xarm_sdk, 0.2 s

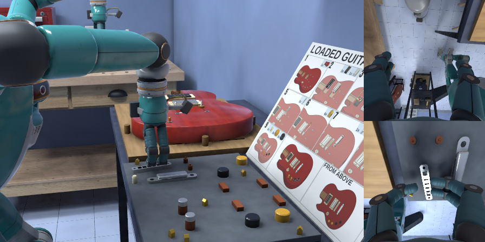R 410 -340 871, -1 -1 -100, 4 -100 1, 23, tips 0 -21 130, 12 20 131, -12 19 131. L 340 417 1026, 1 0 -100, 0 -100 0, 126, tips 0 75 145, 12 -74 147, -12 -74 147. Base. Camera 287 -1158 1209, 21 93 -29, 98 -22 0
right.set_servo_cartesian([409.7, -339.6, 870.7, 179.7, 0.4, 2.2])
right.set_gripper_position(154)
right.move_thumb(0.0, -20.6, 129.7)
right.move_index(11.5, 19.6, 130.8)
right.move_middle(-11.5, 19.0, 130.6)
left.set_servo_cartesian([340.5, 417.4, 1025.9, -179.9, -0.3, 0.0])
left.set_gripper_position(850)
left.move_thumb(0.0, 75.1, 145.4)
left.move_index(11.5, -74.1, 146.5)
left.move_middle(-11.5, -74.1, 146.5)
base.move(0.0, 0.0, 0.0)

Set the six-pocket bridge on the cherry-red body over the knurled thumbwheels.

right.set_servo_cartesian([415.1, -342.9, 866.7, 179.7, 0.4, 7.2])
right.set_gripper_position(156)
right.move_thumb(0.0, -20.8, 129.8)
right.move_index(11.5, 19.9, 130.9)
right.move_middle(-11.5, 19.1, 130.8)
left.set_servo_cartesian([340.7, 417.4, 1025.8, -179.9, -0.3, 0.0])
base.move(0.2, 0.1, 0.0)
